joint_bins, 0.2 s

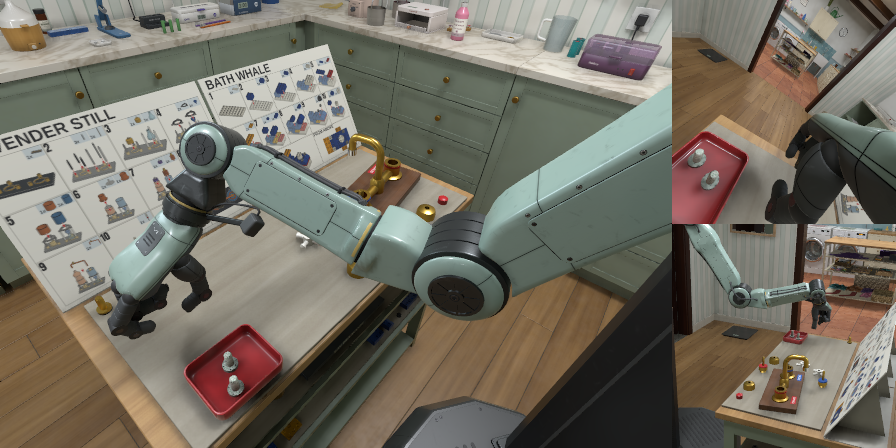R joints 38 26 80 36 -89 -63, 613 -257 85, 2 3 -100, 87 49 3, 24, tips 22 26 129, 22 86 130, 8 52 89, -13 49 79. Torso joints 631. Base. Camera 466 115 561, -20 -73 -65, -97 23 4

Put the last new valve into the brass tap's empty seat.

122 136 114 105 165 177 53 128 128 128 128 128 128 128 128 128 128 128 128 128 128 128 128
